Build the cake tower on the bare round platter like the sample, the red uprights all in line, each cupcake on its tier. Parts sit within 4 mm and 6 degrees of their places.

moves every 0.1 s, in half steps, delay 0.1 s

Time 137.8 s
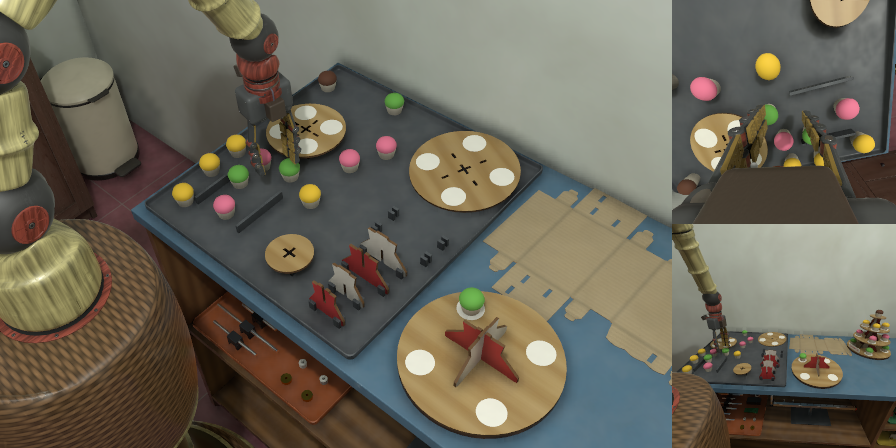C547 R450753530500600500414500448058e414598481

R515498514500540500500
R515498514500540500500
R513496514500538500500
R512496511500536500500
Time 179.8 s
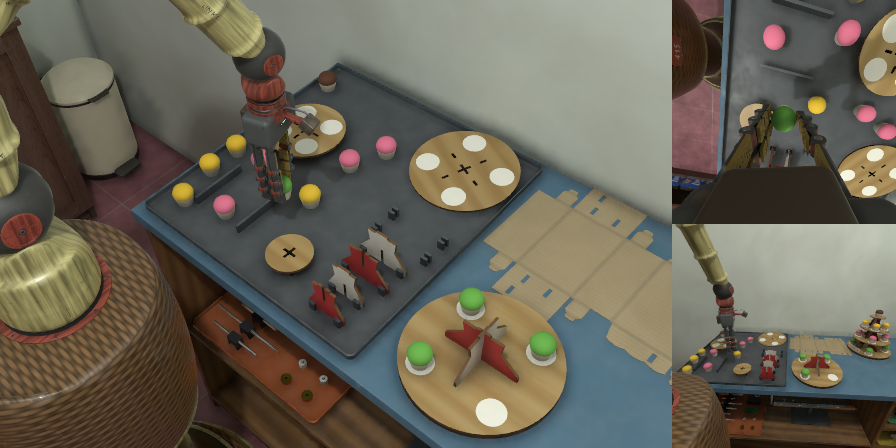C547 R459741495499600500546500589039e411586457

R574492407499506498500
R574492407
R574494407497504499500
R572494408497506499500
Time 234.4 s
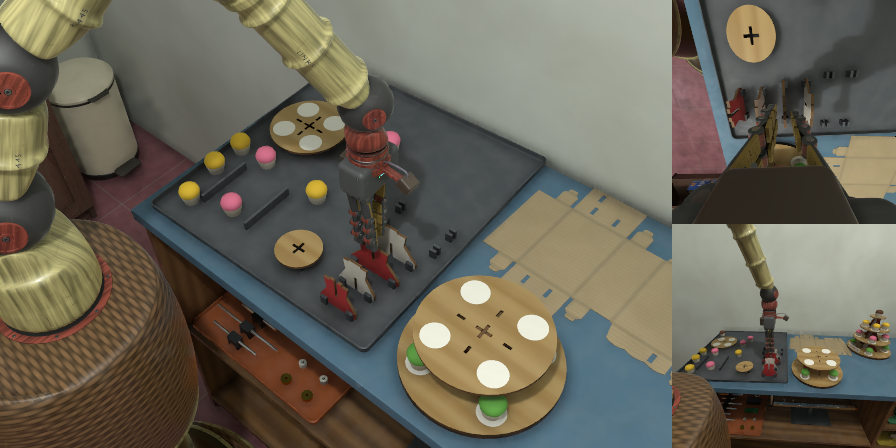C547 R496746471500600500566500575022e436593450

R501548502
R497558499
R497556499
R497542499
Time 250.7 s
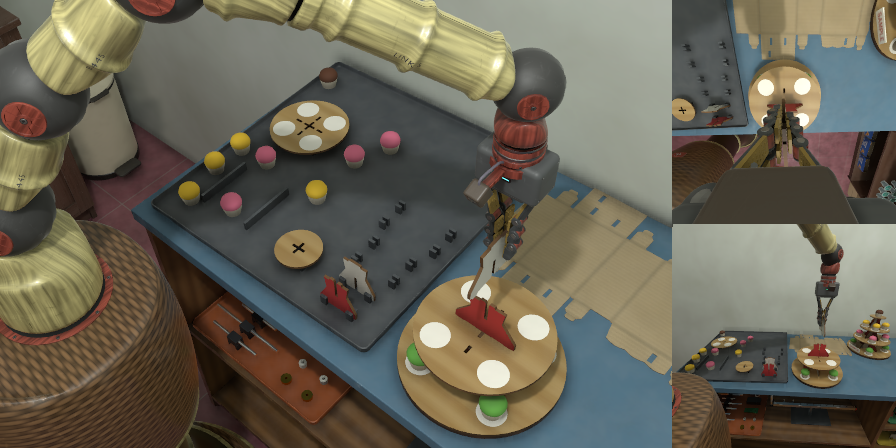C547 R543708428500600500574500433004e446594428

hold
hold
R497508499
R498520501
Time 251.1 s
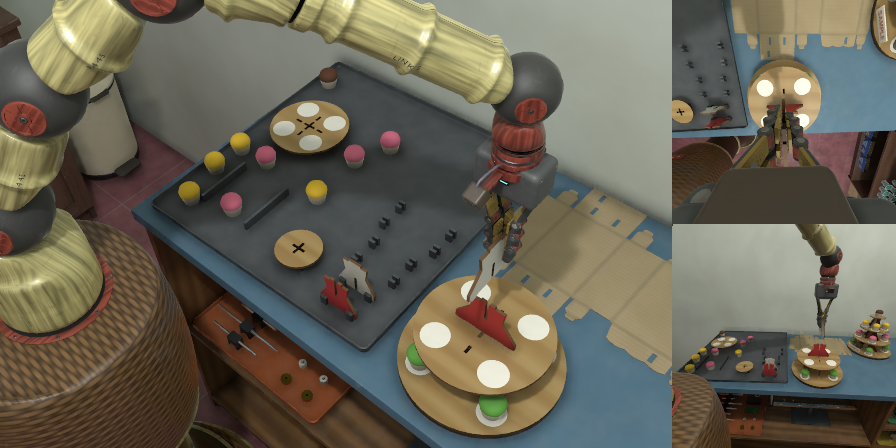C547 R543708428501600500574500433004e446594428

R498538501
R500546500498500501500
R498552501
R498548501
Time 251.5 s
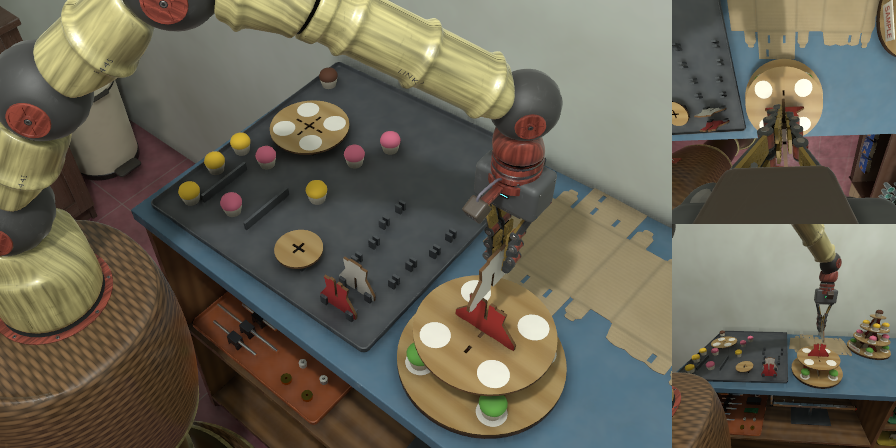C547 R543717428500600500574500433004e450598428

R496546501
R496546499
R496538499
R497528499
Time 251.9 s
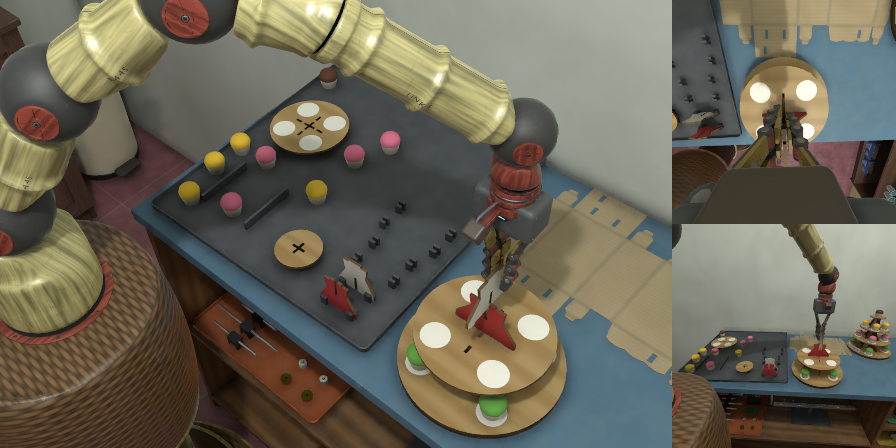C547 R543727428500600500574500433004e453602428

R498512501
hold
hold
hold
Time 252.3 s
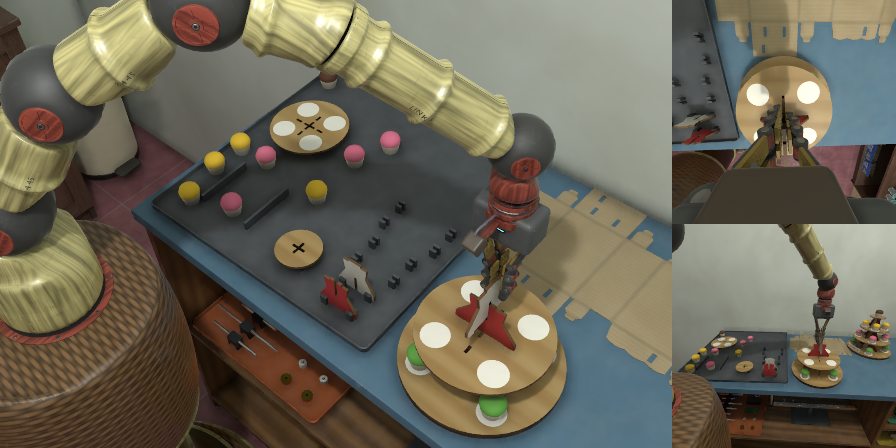C547 R543730428500600500574500433004e454603428

R497498499
R497500499
R496504501
R496508501
R496510501
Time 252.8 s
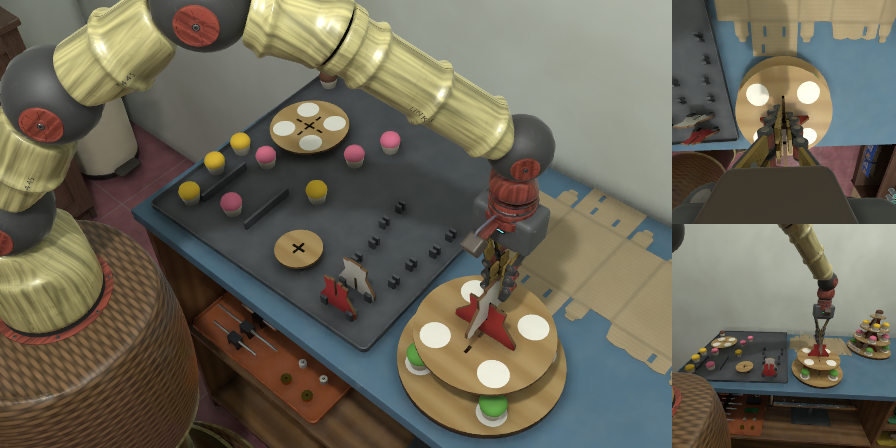C547 R543731428500600500574500433004e454604428

R497510499
hold
hold
R496494501502500499500
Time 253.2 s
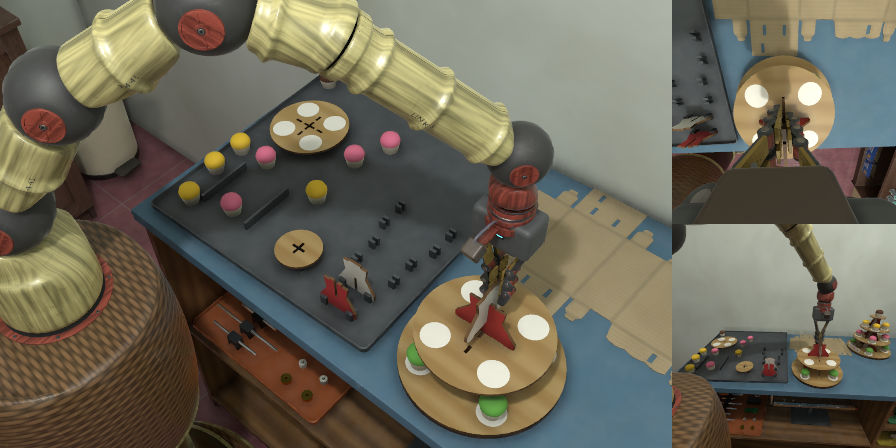C547 R543734428500600500574500433004e455605428

hold
hold
R497506499
R497516499
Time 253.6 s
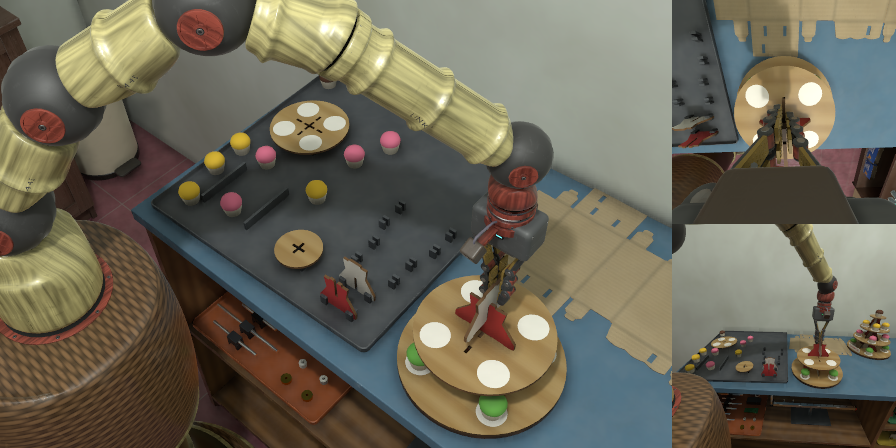C547 R543734428500600500574500433004e455605428

R496524499
R498520501
R496514501
R496508501
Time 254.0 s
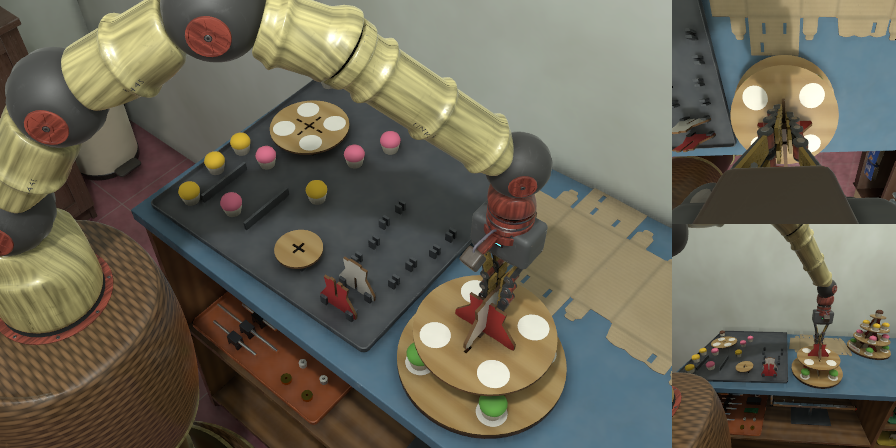C547 R543739428500600500574500433004e457607428

R494504500
R496502499
R499500498
R501498497
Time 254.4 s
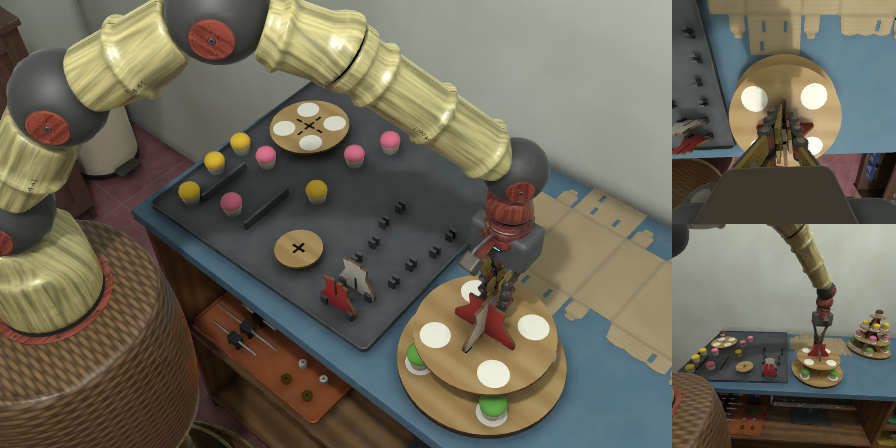C547 R543740428500600500574500433004e457608428

R501498497
R501498496
R497498499
R496498501
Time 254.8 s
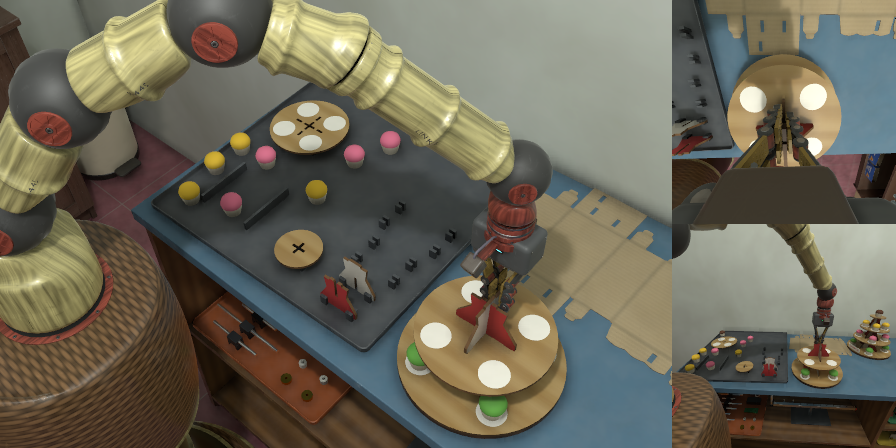C547 R543741428500600500574501433004e458608427

R494500502
R494500502
R494498500
hold
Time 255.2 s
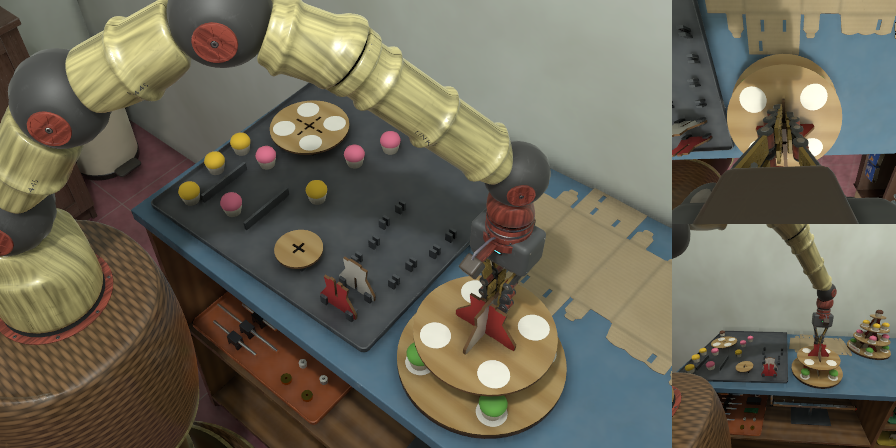C547 R543741428500600500574500433004e458608428

Re513504502
hold
hold
R498496501500500500514
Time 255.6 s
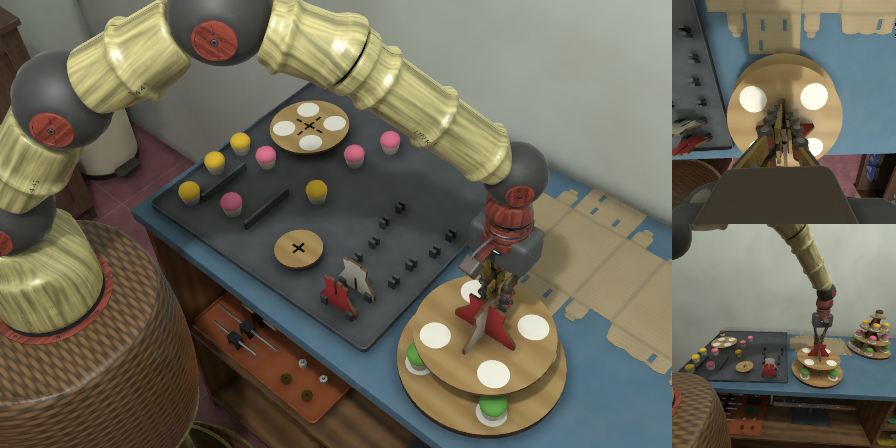C547 R543741428500600500574500433004e458608428

hold
hold
hold
hold
hold
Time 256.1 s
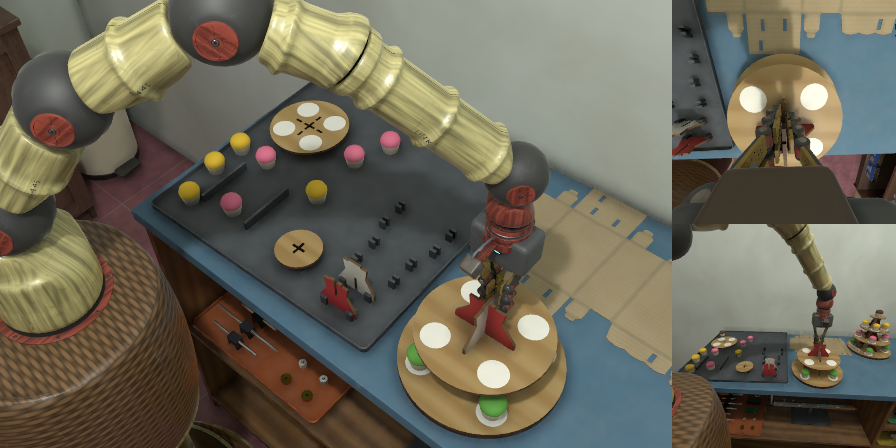C547 R543741428500600500574500433015e458608428

hold
hold
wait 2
R496482499
R496466501
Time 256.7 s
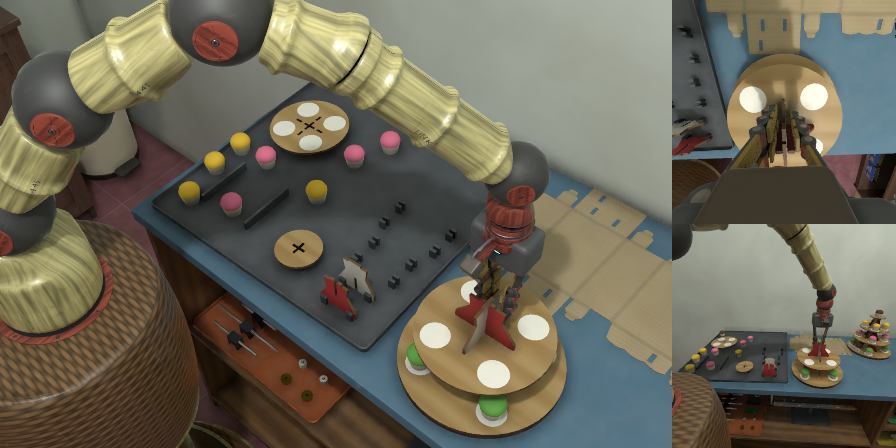C547 R543741428500600500574500433020e458608428

R497434503
R493414511
R485410537500502500500
R477428569500502500538
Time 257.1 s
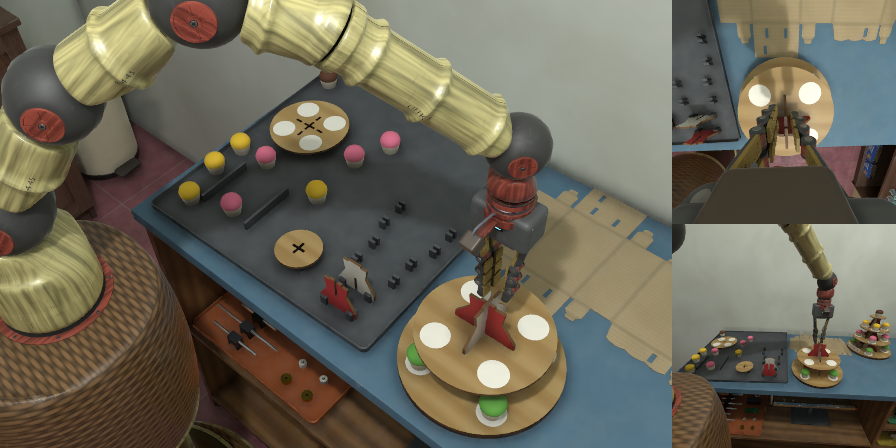C547 R542726431500600500574500432020e451600429

R471466596
R469502608500502500500
R467526608
R467528608501502502500
